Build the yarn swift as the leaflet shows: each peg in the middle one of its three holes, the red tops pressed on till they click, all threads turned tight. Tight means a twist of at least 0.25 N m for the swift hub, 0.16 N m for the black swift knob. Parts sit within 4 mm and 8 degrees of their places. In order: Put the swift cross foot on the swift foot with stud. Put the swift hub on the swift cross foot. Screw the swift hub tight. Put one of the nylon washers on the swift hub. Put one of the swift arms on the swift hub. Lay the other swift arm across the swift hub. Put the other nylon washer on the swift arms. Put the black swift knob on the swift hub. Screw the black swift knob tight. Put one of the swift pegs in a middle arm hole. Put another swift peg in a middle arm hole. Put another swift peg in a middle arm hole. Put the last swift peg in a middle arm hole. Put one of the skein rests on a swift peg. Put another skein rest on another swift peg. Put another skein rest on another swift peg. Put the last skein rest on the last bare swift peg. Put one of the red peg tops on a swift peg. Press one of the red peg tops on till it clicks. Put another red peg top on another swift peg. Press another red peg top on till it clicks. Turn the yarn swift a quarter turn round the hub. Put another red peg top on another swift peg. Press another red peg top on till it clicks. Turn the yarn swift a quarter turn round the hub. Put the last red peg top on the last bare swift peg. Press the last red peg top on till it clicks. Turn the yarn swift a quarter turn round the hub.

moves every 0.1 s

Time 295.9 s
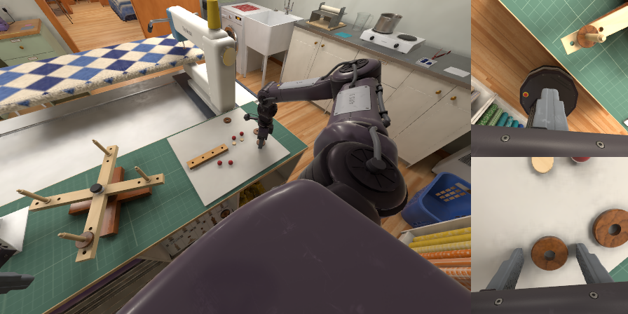C554 R531658386500600500518500598060e569548336 L392598241500600500527500596000e388518168 E456554

R500498498500500500460
R500498498500500500460
R500499499500500500490
R501499499500500500490
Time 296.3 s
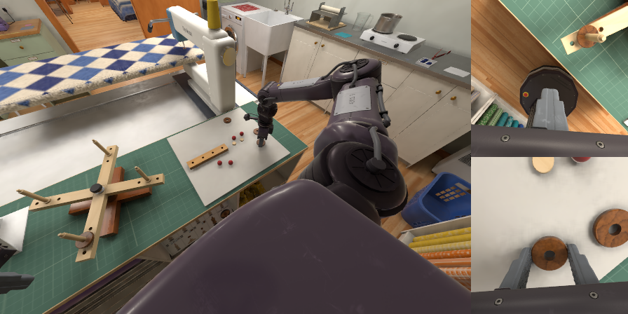C554 R531658386500600500518500598046e569548336 L392598241500600500527500596000e388518168 E456554

R501499499500500500490
hold
hold
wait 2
R500495498
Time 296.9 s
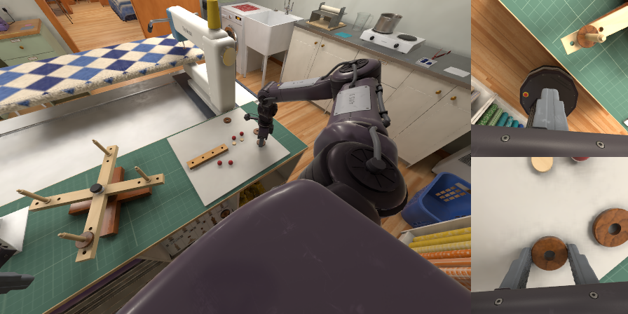C554 R531658386500600500518500598046e569548336 L392598241500600500527500596000e388518168 E456554

R499491498
R495485496
R488481493
R477478487
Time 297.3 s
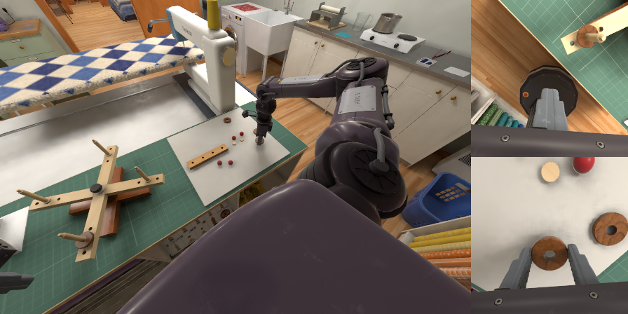C554 R527651384500600500518500598046e571547335 L392598241500600500527500596000e388518168 E456554

R466478482
R458478477
R453479475
R450479474500501500500
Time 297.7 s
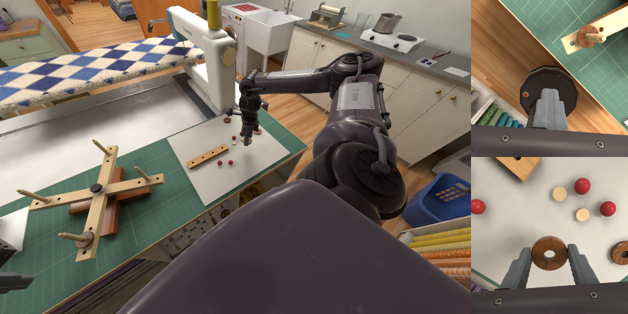C554 R508642375500600500518500598046e567545337 L392598241500600500527500596000e388518168 E456554

R450479473
R451479473
R451479474
R451479474e463486509
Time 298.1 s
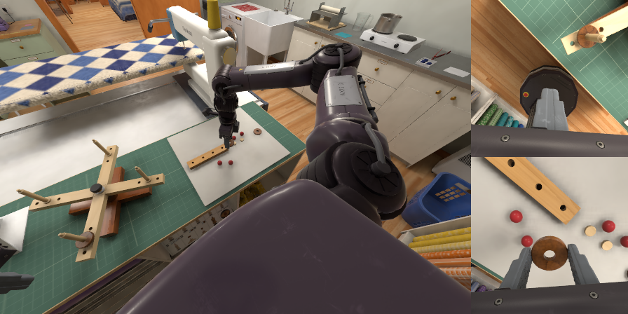C554 R486633363500600500519500598046e555542341 L392598241500600500527500596000e389518168 E456554

R451479473e458481507
R451479473e455477504
R451479474e454480501
R452479474e453482497
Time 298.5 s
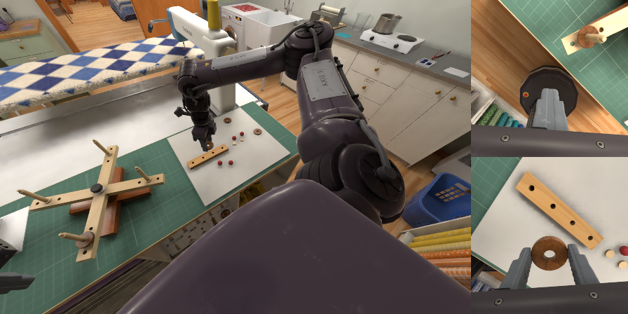C554 R464624352500600500519500598046e537533343 L392598241500600500527500596000e389518168 E456554

R452480474500501500500e452481493
R451479475e452483490
R451479474e451482485
R452479474e451483481
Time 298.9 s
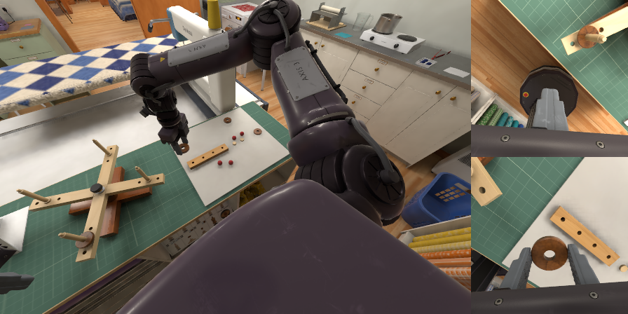C554 R443615341501600500520499598046e516525339 L392598241500600500527500596000e389518168 E456554

R452479475500500501500e453488479
R452480474e453487473
R452482474e453490469
R453486475e453498467
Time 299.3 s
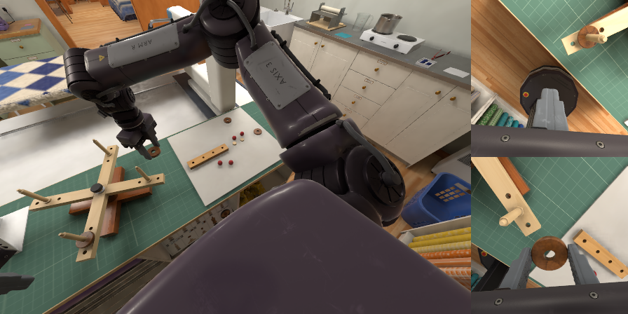C554 R421607330500600500520500598046e496519327 L392598241500600500527500596000e389518168 E456554

R454492476
R460498479
R469502483500501501500
R481502490
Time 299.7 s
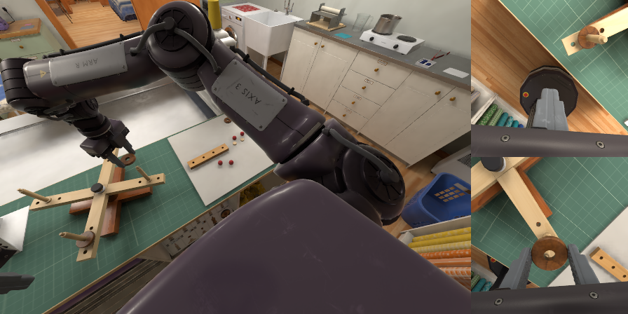C554 R404607321500600500521500598046e479523312 L393598241500600500527500596000e390518168 E456554

R491501495
R498500498
hold
R502499499
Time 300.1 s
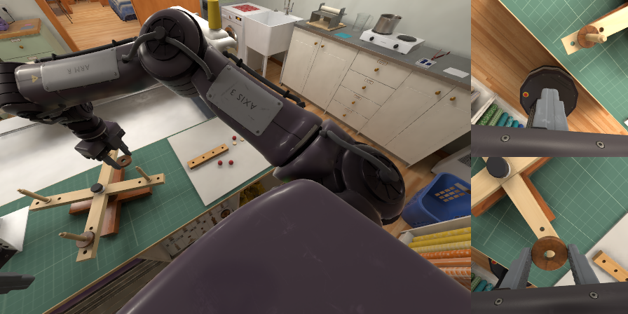C554 R402607320499600500521500598046e477524311 L393598241500600500527500596000e389518168 E456554

hold
R503500499
R506501499
R511502498
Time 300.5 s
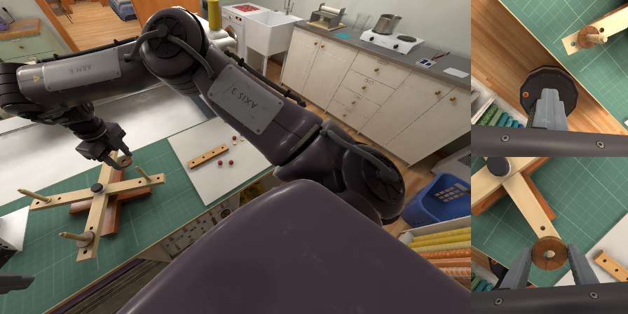C554 R404608320500600500521500598046e478523312 L393598241500600500527500596000e390518168 E456554

R516503497500500499500
R518504495
R515504496
R511505497
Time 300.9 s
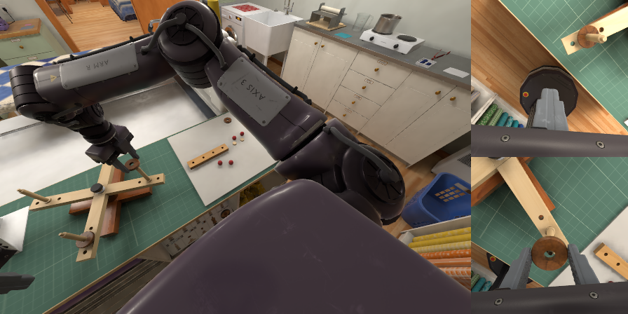C554 R409609318500600500521500598046e482523317 L393598241500600500527500596000e389518168 E456554

R507504498
R504503500
hold
hold
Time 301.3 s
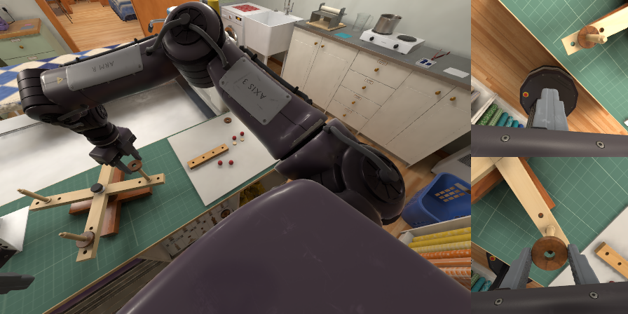C554 R410611318501600500521500598046e483523318 L392598241500600500527500596000e389518168 E456554

hold
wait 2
R504500500
R504500501
hold
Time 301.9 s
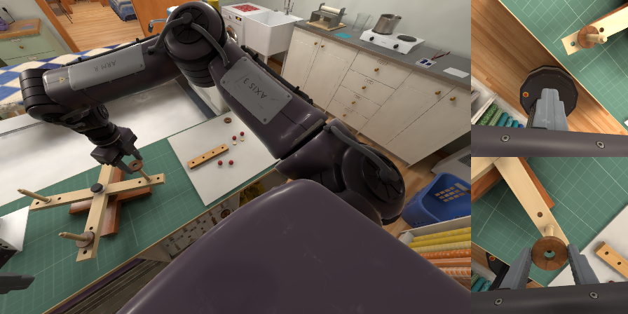C554 R411611319501600500521500598046e484523319 L392598241500600500527500596000e389518168 E456554

R502499500
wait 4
R502500500
R502502499499500501500
R502506499
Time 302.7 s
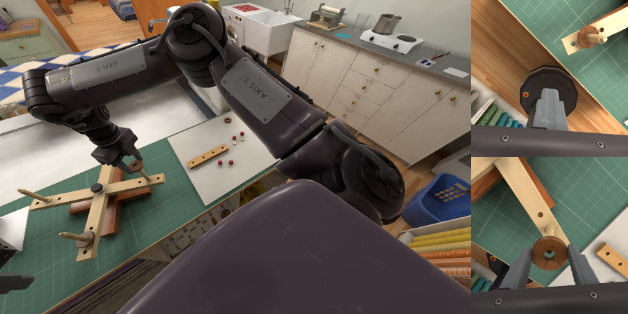C554 R411612318500600500521500598046e484523319 L392598241500600500527500596000e389518168 E456554

R502510500
R501516500
R501522500
R502526499e493513498
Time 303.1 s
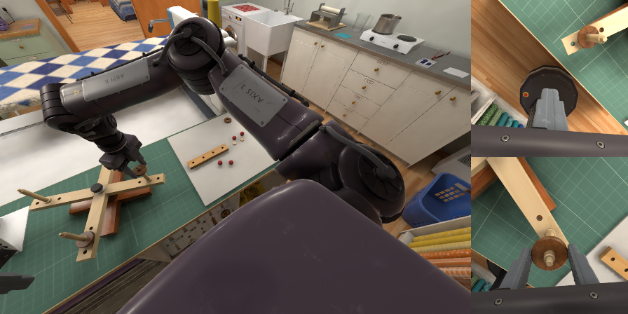C554 R411620318500600499521501598046e483528320 L392598241500600500527500596000e389518168 E456554

R502526500
R502525500
R502524500
R502518499
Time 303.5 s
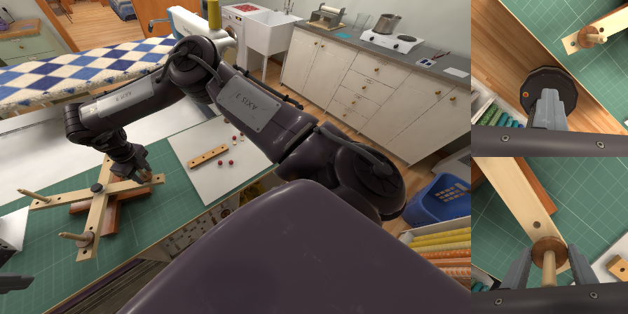C554 R411631318500600499521501598046e481533320 L392598241500600500527500596000e389518168 E456554

R502510500
R502504500
hold
hold
R502500500500500500523
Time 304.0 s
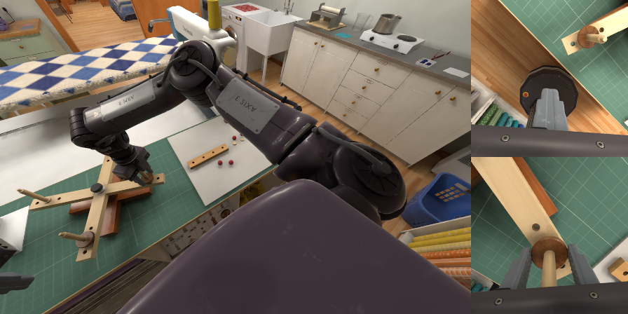C554 R411633318500600499521501598046e481535320 L393598241500600500527500596000e389518168 E456554

hold
hold
hold
hold
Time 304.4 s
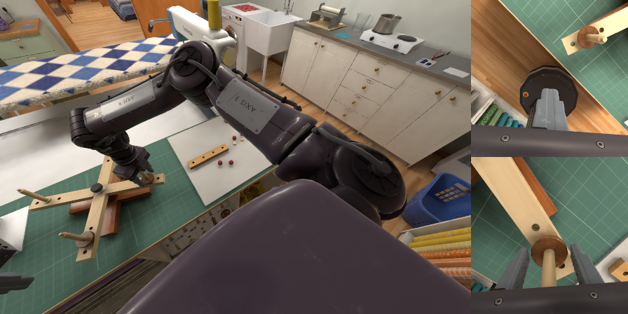C554 R411633318500600499521501598060e481535320 L392598241500600500527500596000e389518168 E456554

hold
hold
hold
R504495501
R509491502500501500500
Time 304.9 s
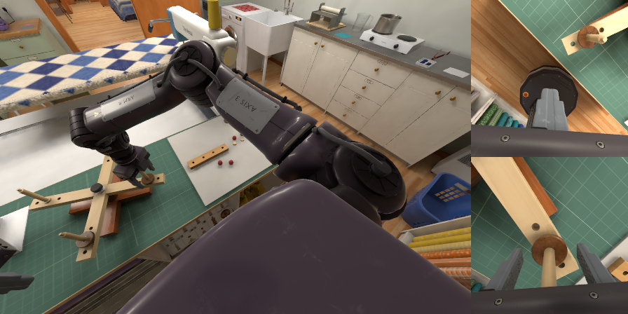C554 R411633318500600499521501598069e482535320 L393598241500600500527500596000e389518168 E456554

R520488506500503500500
R531487511500505500500
R543491516500507500500e535489525
R552497520500508500500e543491527
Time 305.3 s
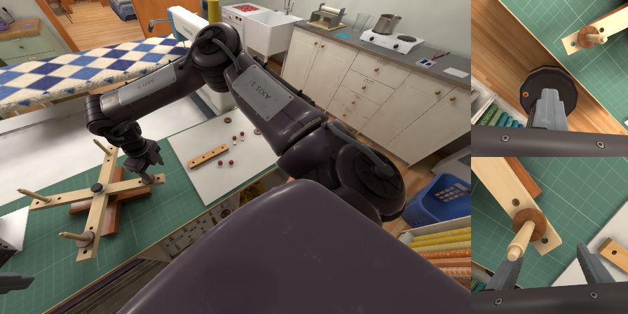C554 R424628323500600500528500596069e493530329 L393598241500600500527500596000e389518168 E456554

R556502523500508500500e547497526
R556506525500509500500e548502523
R555509526500509500500e547503518
R554509527500509500500e547504514
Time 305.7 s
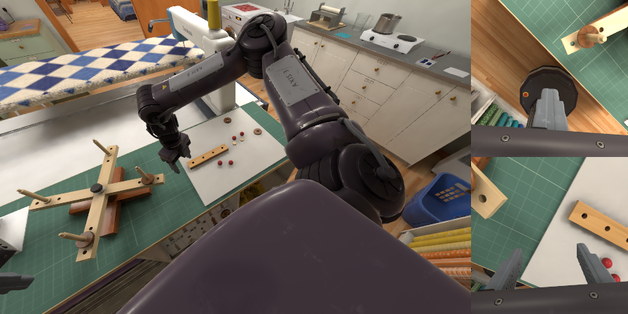C554 R447631334499600500540500591069e515530340 L392598241500600500527500596000e389518168 E456554

R554509529500509499500e546504510
R553509530500509499500
R551509531500509500500
R550509533500509500500e546517502
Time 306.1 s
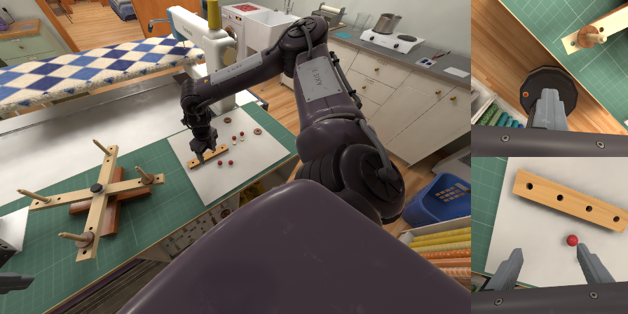C554 R470635347500600500553500585069e537532343 L392598241500600500527500596000e389518168 E456554

R550509535500509500500e542514498
R549509536500509500500e536510495
R546508538500509500500e531516495
R546509539500509499500e526514495
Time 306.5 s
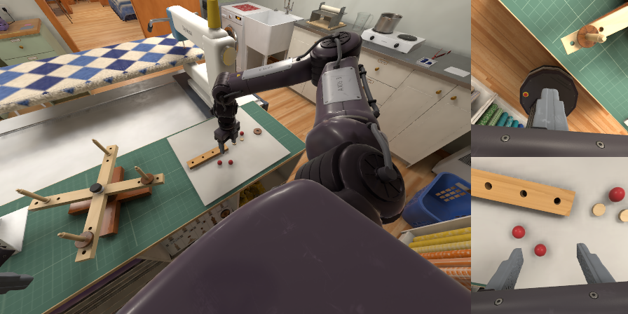C554 R490639364499600500564501577069e555539341 L392598241500600500527500596000e389518168 E456554

R545510540501509499500e519507495
R542509541501509500500e514509496
R542508542500509500500e508511498
R541509543500509499500e500508502
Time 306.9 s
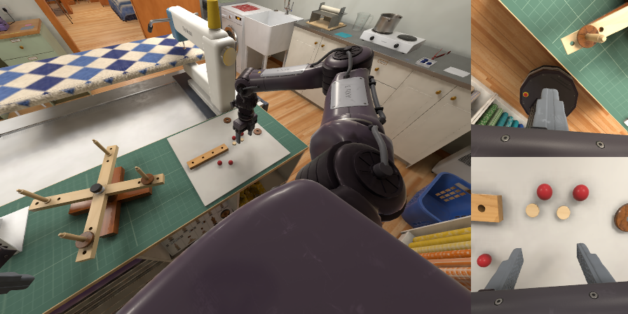C554 R510644382499600499574501567069e562543339 L392598241500600500527500596000e389518168 E456554

R538508544501509499500e489506504
R535507543501508500500e485507506
R530506537501507500500e483512506
R524505530501506500500e480511507
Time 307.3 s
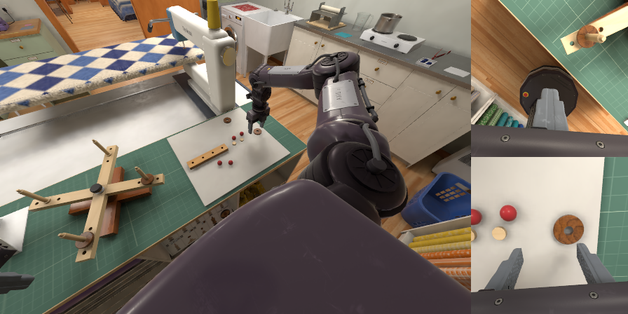C554 R525647401500600500582501558069e557547341 L392598241500600500527500596000e388518167 E456554

R516503519501504500500
R508500510501502500500
R503499503
hold
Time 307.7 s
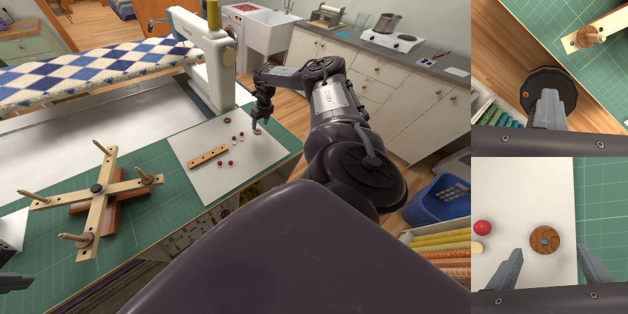C554 R530649407499600500584500554069e553549342 L392598241500600500527500596000e388518167 E456554

hold
hold
hold
R498499497
hold
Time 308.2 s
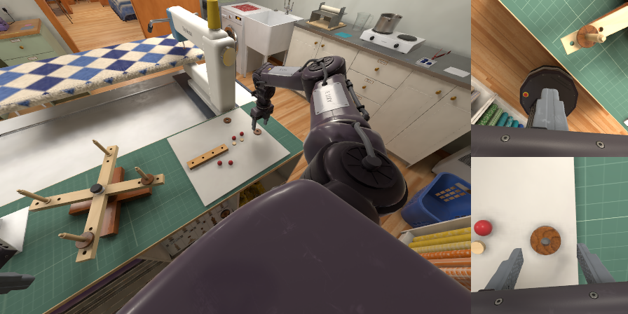C554 R529649407500600500584500555069e553549342 L392598241500600500527500596000e388518167 E456554

hold
R500498498
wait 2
R499502498
R498506498
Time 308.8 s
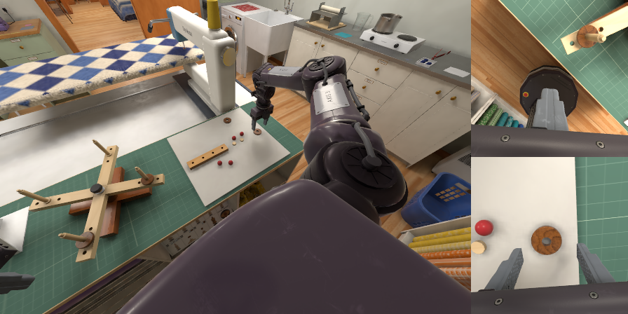C554 R529649407500600500584500554069e553549342 L392598241500600500527500596000e388518167 E456554

R498511498
R498514497
R498514498
R499512498
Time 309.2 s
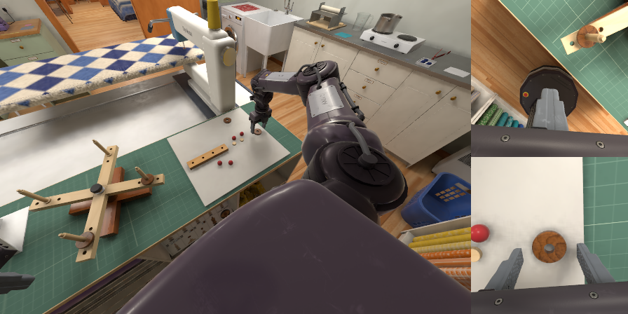C554 R528655407500600500584500554069e551552342 L392598241500600500527500596000e388518167 E456554

R499508498
R500504499
hold
hold
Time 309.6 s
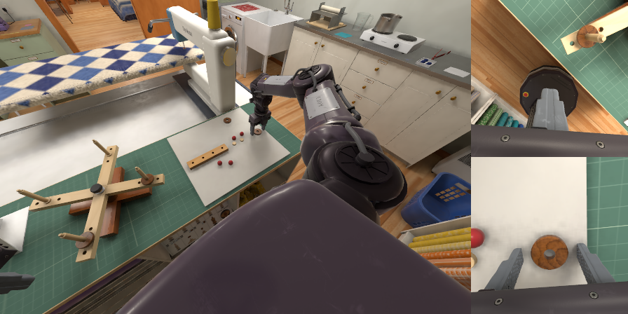C554 R528658407500600500584500555069e549554343 L392598241500600500527500596000e388518167 E456554

R500498498500500500460
R500498498500500500460
R500498498500500500460
R500499498500500500460
R500499498500500500460
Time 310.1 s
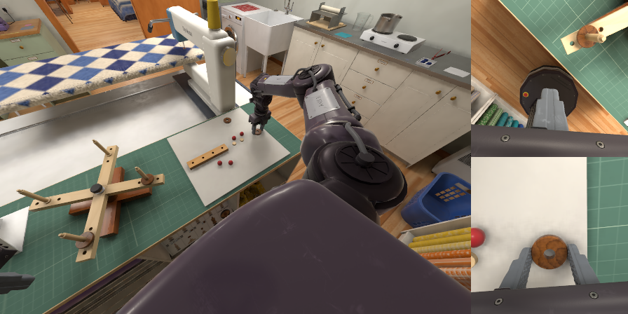C554 R528658407500600500584500554046e549554343 L392598241500600500527500596000e388518167 E456554

R500499498500500500490
R500499498500500500490
R500499498500500500490
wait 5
R500496499
R500491498
R497485497
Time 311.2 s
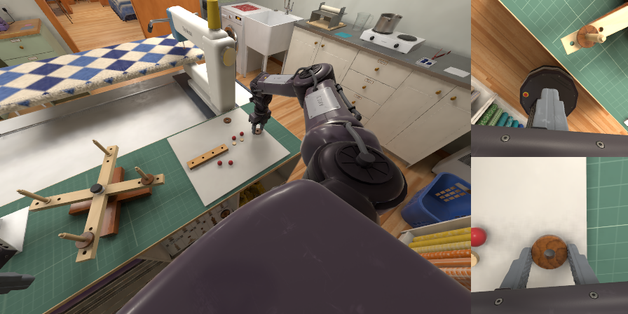C554 R528657406500600500584500554046e550553342 L392598241500600500527500596000e389518167 E456554

R492480496
R483474494
R474470491
R466468489500501499500
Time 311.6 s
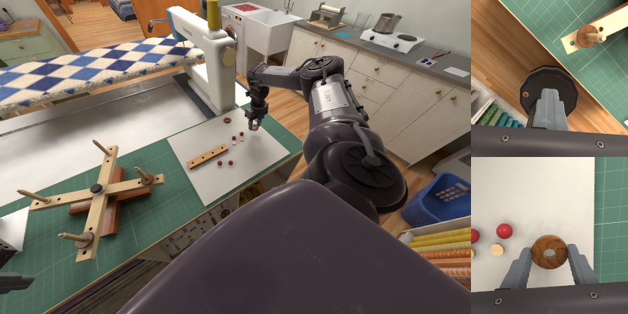C554 R521646404499600500584500554046e552548342 L392598241500600500527500596000e388518167 E456554

R460468487e486485503
R458467486500501500500
R458467487
R459467487499501500500
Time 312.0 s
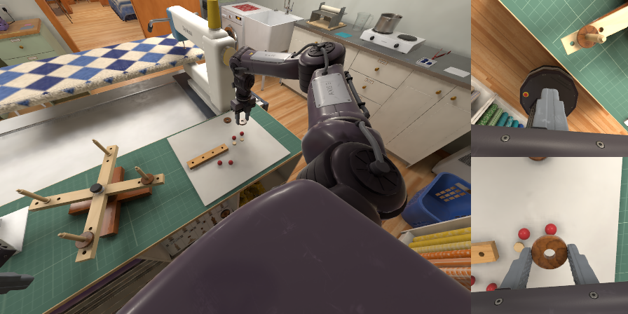C554 R503632400500600500585500553046e547542343 L392598241500600500527500596000e389518167 E456554

R458468486499501500500e472484502
R458468486500501500500e471479500
R458467487500501500500e468478498
R460468487500501500500e466481497
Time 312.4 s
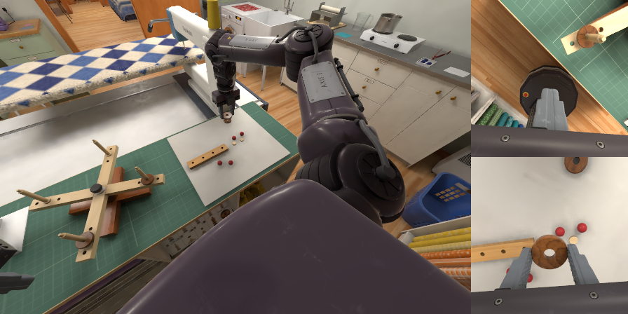C554 R484618394500600500586500552046e536533343 L392598241500600500527500596000e389518167 E456554

R462470488500501500500e465480494
R468474489500501500500
R474479491
R484487494e480490494
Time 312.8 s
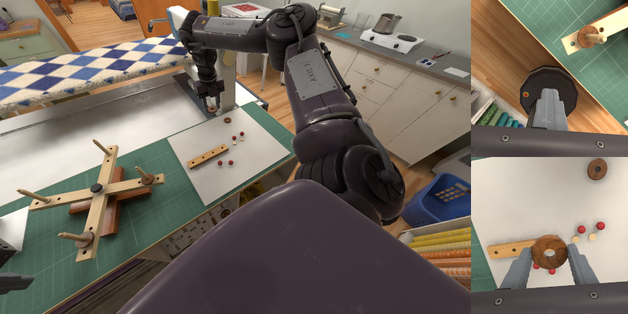C554 R470607390500600500586500551046e525526341 L392598241500600500527500596000e389518168 E456554

R492493497
R498496498
hold
hold
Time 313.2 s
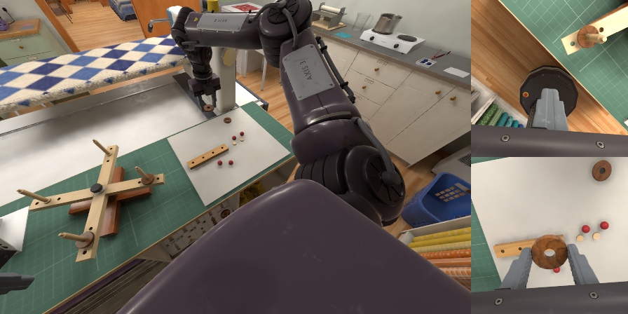C554 R467605389500600500586500551046e522524340 L392598241500600500527500596000e389518167 E456554

R501499499
hold
hold
R502500499
hold
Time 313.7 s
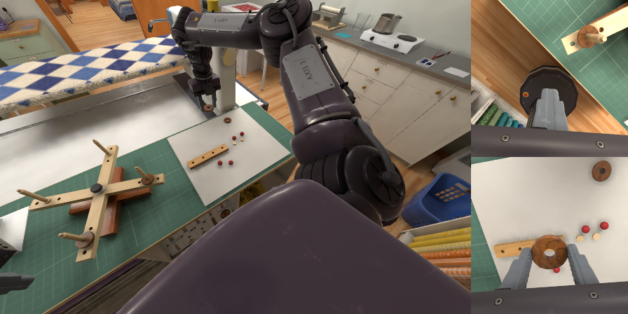C554 R467605389500600500586500551046e522524340 L392598241500600500527500596000e389518167 E456554

hold
hold
B501501503
B504505512
B509511525
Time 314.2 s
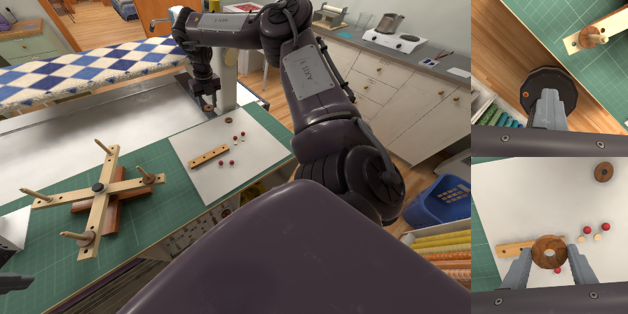C555 R467605389500600500586501551046e521524339 L392598241499600500527500596000e388518167 E456554

B513517538
B517522550
B520527560
B522530567
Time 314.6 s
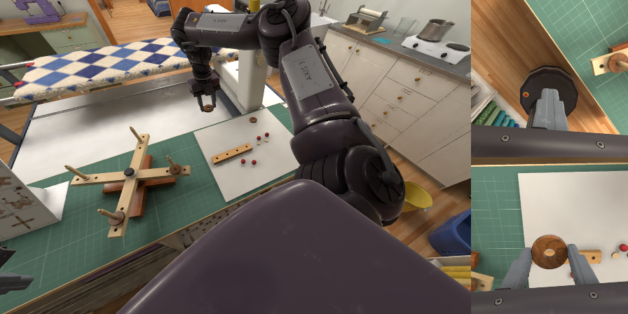C555 R467605389500600499586500551046e521524339 L392598240500600500527500596000e388518167 E456554

B523532571
B524533574
B523533574
B522531570
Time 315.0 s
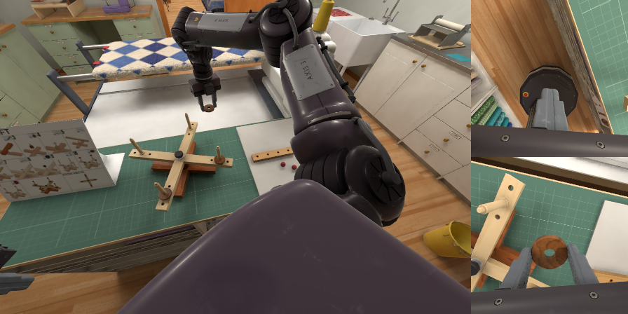C555 R468605389500600500586500551046e518524339 L393598240500600500527500596000e389518164 E456554

B521529565
B519526558
B516521549
B512516537
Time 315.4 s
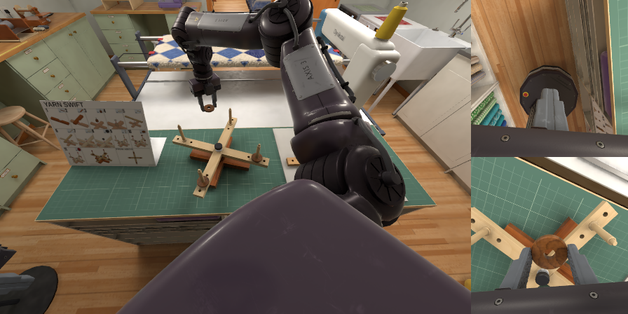C554 R468605389501600500586500551046e524524340 L393598240500600500527500596000e390518167 E456554

B508511524
B504505511
hold
hold
